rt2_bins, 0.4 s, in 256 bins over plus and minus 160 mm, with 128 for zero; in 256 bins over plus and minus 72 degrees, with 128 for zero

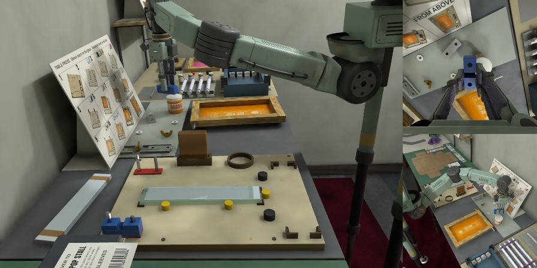R 752 -243 121, 1 -1 -100, -40 -92 0, 23. Base. Camera 529 888 454, 9 -90 -42, -100 -7 -7

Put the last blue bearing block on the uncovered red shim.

0 126 203 129 128 129 140 226 128 128 128
